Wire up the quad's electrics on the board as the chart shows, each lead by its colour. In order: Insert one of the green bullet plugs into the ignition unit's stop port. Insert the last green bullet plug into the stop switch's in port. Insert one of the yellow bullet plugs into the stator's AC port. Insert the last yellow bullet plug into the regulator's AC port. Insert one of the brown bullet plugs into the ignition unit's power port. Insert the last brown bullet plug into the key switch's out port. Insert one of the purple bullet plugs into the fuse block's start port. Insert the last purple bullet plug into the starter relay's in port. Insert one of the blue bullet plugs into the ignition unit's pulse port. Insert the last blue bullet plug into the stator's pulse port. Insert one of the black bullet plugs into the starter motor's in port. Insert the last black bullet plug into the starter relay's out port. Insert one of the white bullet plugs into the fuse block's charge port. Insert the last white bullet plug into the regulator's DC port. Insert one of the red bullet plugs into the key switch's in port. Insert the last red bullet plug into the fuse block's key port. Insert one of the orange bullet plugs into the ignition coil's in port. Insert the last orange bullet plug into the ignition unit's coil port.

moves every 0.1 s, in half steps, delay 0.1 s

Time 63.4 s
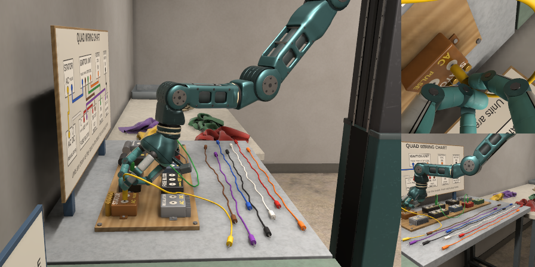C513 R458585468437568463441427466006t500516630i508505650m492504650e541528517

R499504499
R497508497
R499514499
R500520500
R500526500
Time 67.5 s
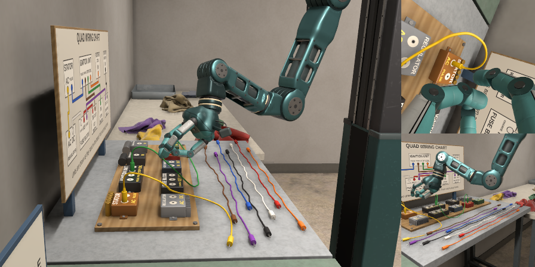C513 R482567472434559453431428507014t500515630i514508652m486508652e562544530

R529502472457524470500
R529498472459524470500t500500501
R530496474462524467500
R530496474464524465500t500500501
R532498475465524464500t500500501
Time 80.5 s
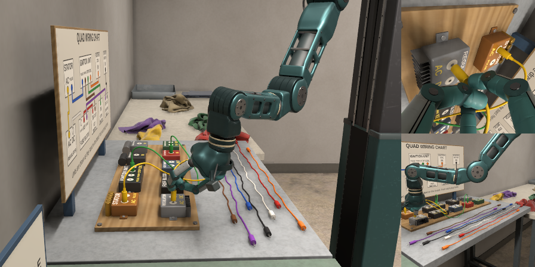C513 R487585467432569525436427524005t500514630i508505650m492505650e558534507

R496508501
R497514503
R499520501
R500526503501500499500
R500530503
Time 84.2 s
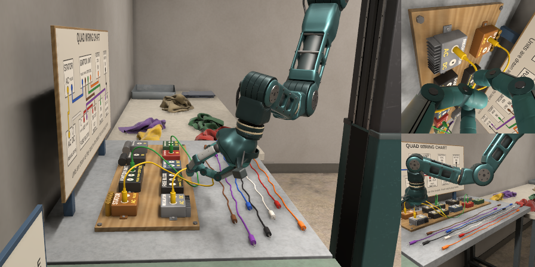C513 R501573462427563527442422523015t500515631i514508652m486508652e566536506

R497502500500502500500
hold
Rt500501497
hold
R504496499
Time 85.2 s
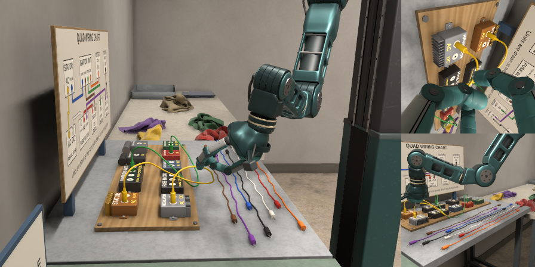C513 R506569461427562528444422528015t500515630i514508652m486508652e569537505

R507506510468518470500t500500501
R501514516464520463500
R500516517464520463500t500500501
R503518520464520463500t500500501
R505516520461520463500t500499502
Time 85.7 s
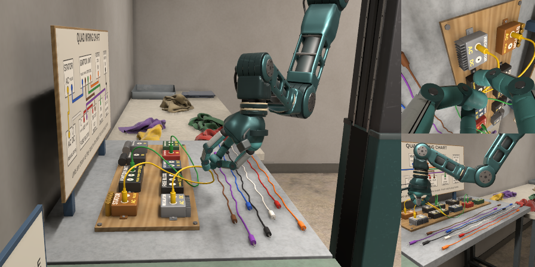C513 R509571463448584518435448555015t500515631i514508652m486508652e564538511

R505514520460520464500
R505516520461520465500t500499502
R507516521461522465500t500500501
R508518523461522465500t500501497
R508518523461522465500
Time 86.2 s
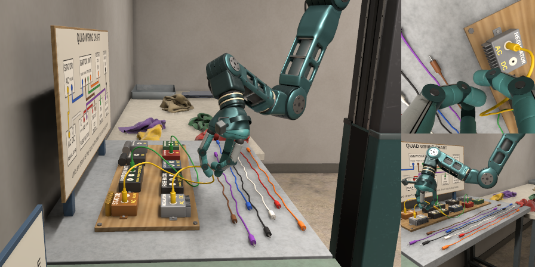C513 R512576467479598493437492577014t500514634i514508652m486508652e561542523

R510518521461524468500
R512520524459526470500t500500499
R515520524461526471500
R519520526459526473500
R522522526461528474500
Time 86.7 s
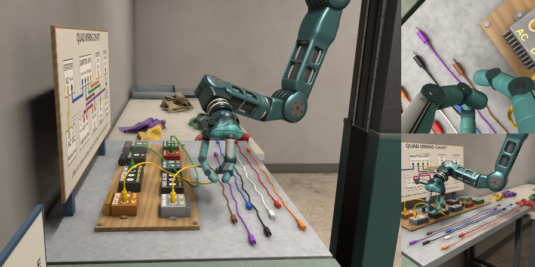C513 R515580472502592460460537584015t500515630i514508652m486508652e567546536

R524522524462528475500
R524526522468528478500t500500501
R520538517475522483500
R515542513482516487500t500500501
R507526504t500500501
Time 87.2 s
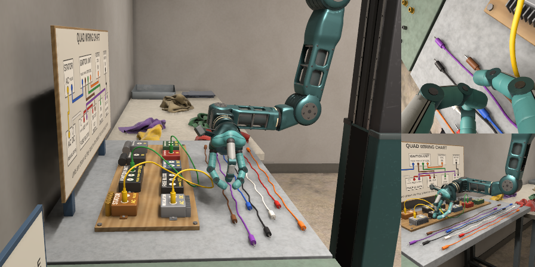C513 R521587478506574433490567573015t500515631i514508652m486508652e580550543

R501510501497504500500t500499502
hold
R500500500500500500500t500499502
Rt500500501
R500504492t500501497
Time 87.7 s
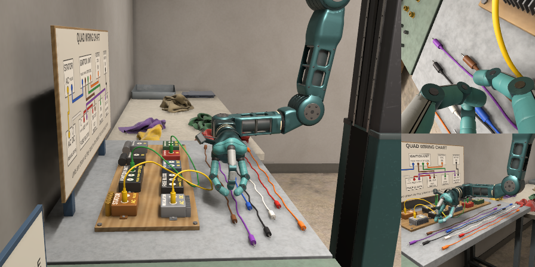C513 R522590478505571429494571570014t500514633i514508652m486508652e582550544

R500516472
R504528455500498500500
R504536452t500500499
R502536459
R502532473
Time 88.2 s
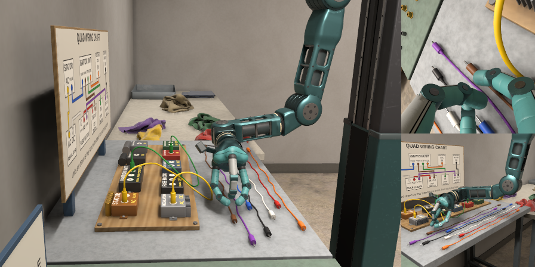C513 R522595471506571429494571570015t500515630i514508652m486508652e579549542

R502524487
R500518497
R500512500t500500501
hold
Rt500500501
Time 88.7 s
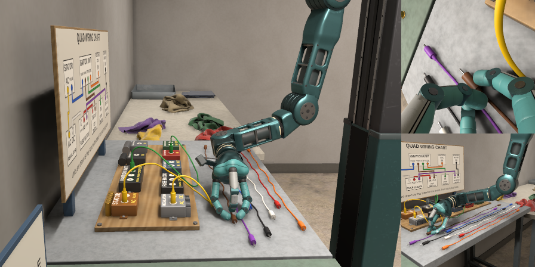C513 R522601467506570429494571570015t500515630i514508652m486508652e576549541

Rt500500501
Rt500499502m500500501
Rm515491494
Rt500499502i496498500m520489487
Ri480488487m520489486
Rt500501498m519489486
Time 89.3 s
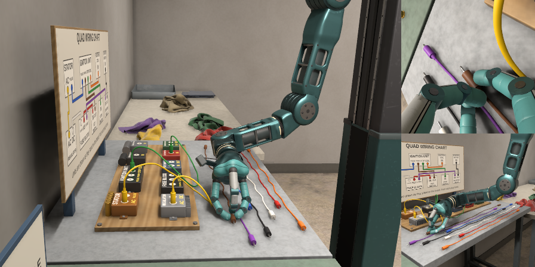C513 R522601467506570429494571570010t500514633i515509653m492505650e576549541

Rt500501496m519489485
Rt500501497
hold
Ri480489488
hold
hold
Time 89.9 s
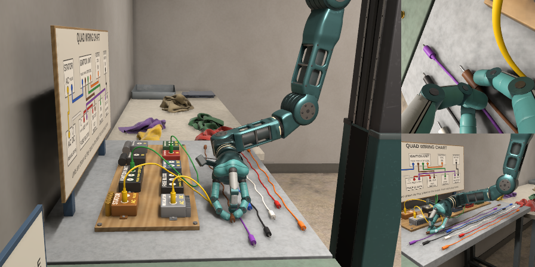C513 R522601467506570429494571570010t500515630i514508652m493504649e576549541

Ri499499500m492504499
Rt500500501m490506499
Rm490506499
Ri499499501m490506499
Rt500499501m498501500
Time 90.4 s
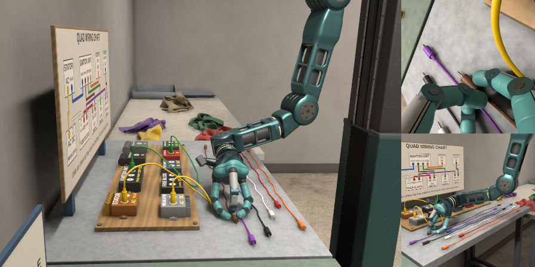C513 R522601467506571429494571570016t500515631i513508652m484509648e576549541

Rt500499502i501500502m502499502
Ri502501501m504498502
Rt500500502i504502500m504498501
Rt500500501i505503499
Rt500501497i505503499
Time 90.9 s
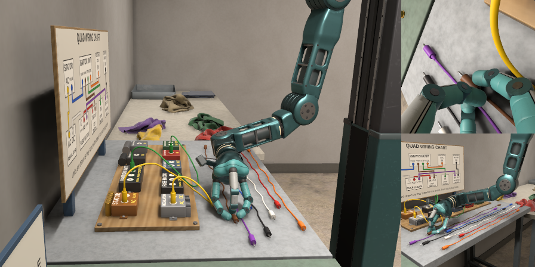C513 R522601467506571429494571570014t500514634i513508652m485508649e576549541

Ri505503500
Ri504502501
Rt500500499i502501503
R499500499i499499503
R499488499i495497502
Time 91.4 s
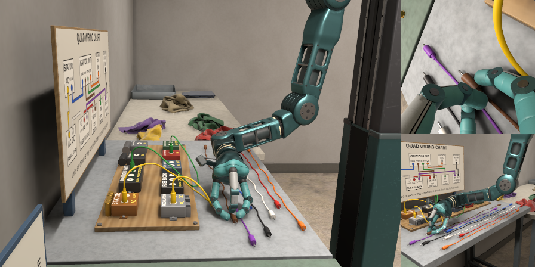C513 R522601467506571429494571570016t500515630i515509652m486508649e576549541

R500476503i495497502
R498466518i498499500m500500501
R497464540t500500501i501501499m500500503
R496466551
R496468548i502501499
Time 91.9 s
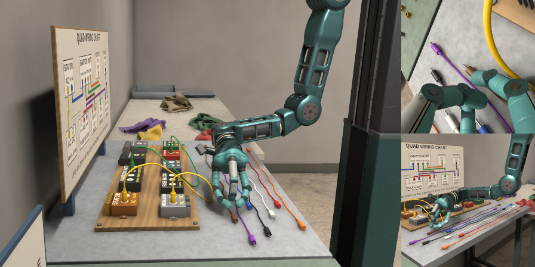C513 R522594472506571429494571570013t500515631i512507653m486508651e579549542

R497480531t500499501
Rt500499502
hold
Rt500500502m500500501
Rt500500501
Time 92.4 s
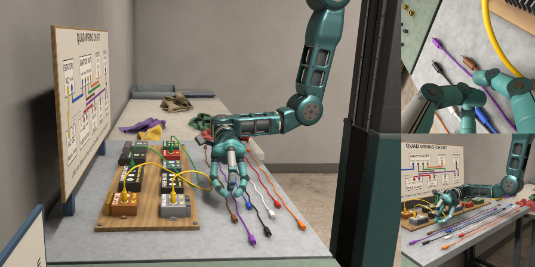C513 R522591478506571429494571570014t500514633i513508653m486508652e581550544

R500502497t500501497
R502510479500494500500
R502520459500490500500
R502530451500488500500t500500499
R504534455500490500500
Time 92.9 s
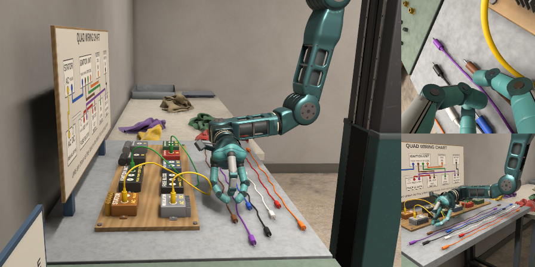C513 R522594472509571430490571570014t500515630i513508653m486508653e578549542

R502530470500494500500
R503526486
R501520496
R501516499t500500501
hold
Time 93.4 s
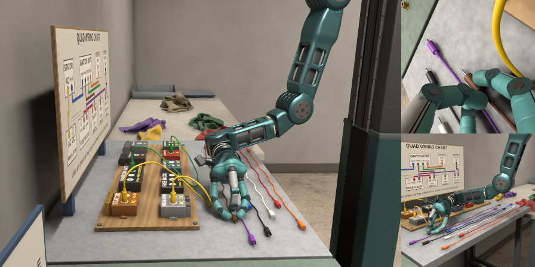C513 R523601467512570430488571569014t500515630i513508653m486508653e572548539

hold
Rt500499501i501500500
Rt500499502
hold
Rt500500502i502501500m511493496
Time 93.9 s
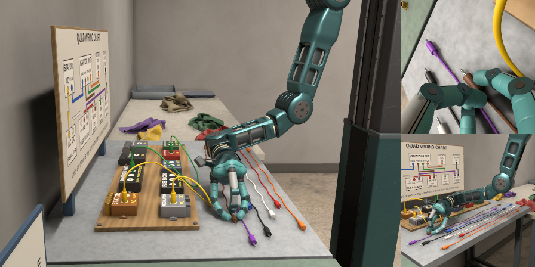C513 R523601467512570430488571569014t500514632i514508653m486508653e571548539

Rt500500501m520488487
Rt500501498i482490490m520489487
Rt500500496i479488487m519489485
Rm519489485
Rt500500498
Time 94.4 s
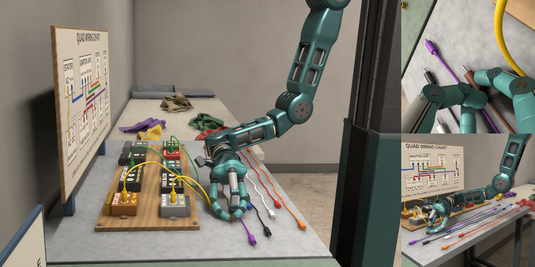C513 R522601466512571430488571569010t500514631i515509652m493504650e571548539

Ri480488488
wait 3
R497498500
R492496500
R489496500
R489500500
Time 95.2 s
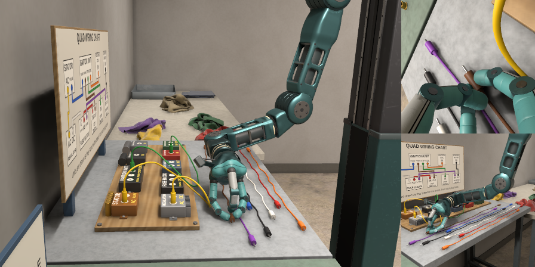C513 R522601466512571430488571570010t500515629i515509652m493504650e571548539

hold
R497500500
hold
hold
hold
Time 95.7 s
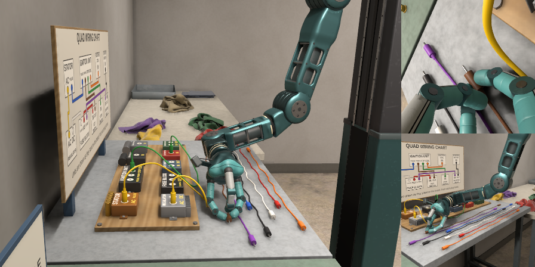C513 R520601466512571430488571570010t500514629i515509652m493504650e569547539

Ri498499501m501499498
Rm489506500
Ri496498501m490506499
Ri494497499m490506498
Ri498499499m495503501
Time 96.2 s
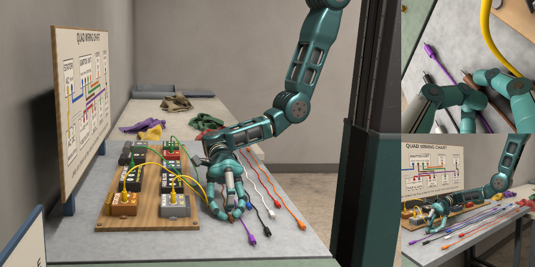C513 R520601466512571430488571570014t500515629i514508653m486508649e569547539

Rt500500501i501501500m500500503
Ri502501500m504498503
Rt500500501i502501500m504498502
Rt500500501m503498501
Rt500500501
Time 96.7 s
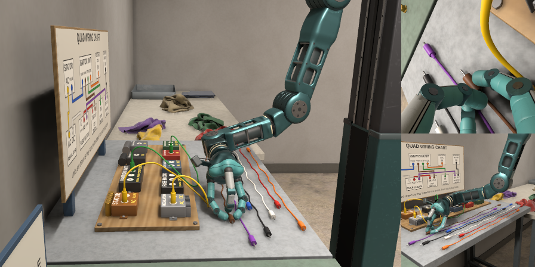C513 R520601466512571430488571570015t500515630i513507653m485509652e569547539

Rt500500502
Rt500499502
hold
R499500501500504500500t500499502
R500500503500506500500t500500501
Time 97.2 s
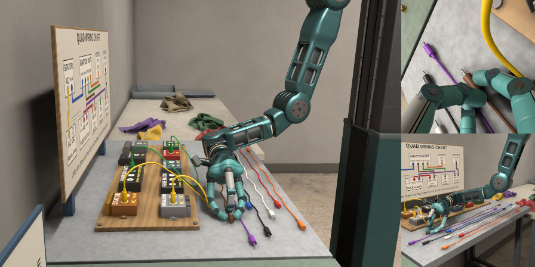C513 R520601466512571430488571570014t500514633i513508653m486508652e569547539

R503502503t500501497
R501504501500502500500
hold
Rt500500499i501500500
Rm500500501
Ri502501500
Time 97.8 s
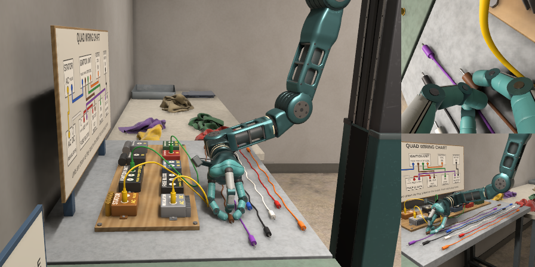C513 R520601467510571430490571570014t500515630i514508652m486508652e571548539

Ri491495498m510494498
Ri481489488m520488487
Rt500500501
Ri483491488m517491488
Rm516492489
Rt500500501i484491489m516492489
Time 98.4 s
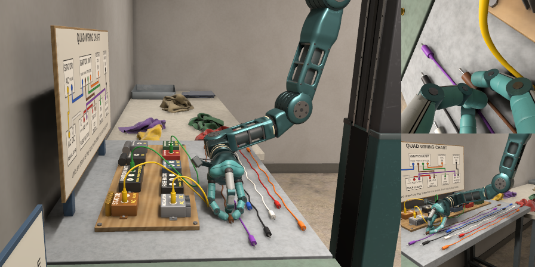C513 R520601467510571430490571570010t500515631i512507651m489506651e571548539

Rt500499502m516492490
Rm516492490
hold
hold
hold
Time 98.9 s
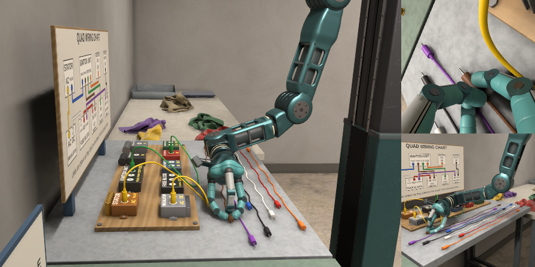C513 R520601467510571430490571570010t500514633i512507651m489506651e571548539

hold
R498476507
R494452514496502501500
R480430522486506505500
R466420528474512508500
R449422525464518512500
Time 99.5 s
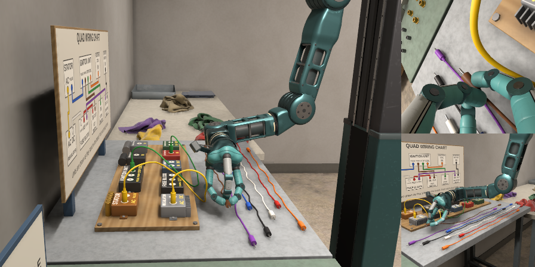C513 R517590470506566425490575565010t500514633i512507651m489506651e574548541

R440436519460524516500
R436440520464532521500
R437440524473538524500
R450442532491540525500
R463448536512538524500
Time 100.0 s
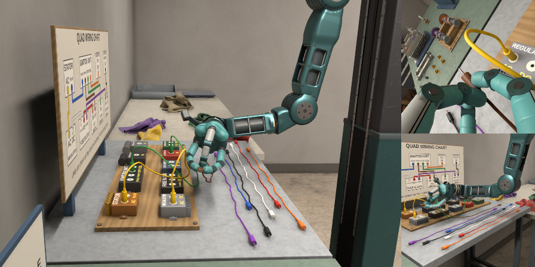C513 R503574475479542412490589545010t500514633i512507651m489506651e577549544

R475458535532534522500
R483468531541528519500
R485476525546522516500
R483484522549516516500
R481490518551512518500
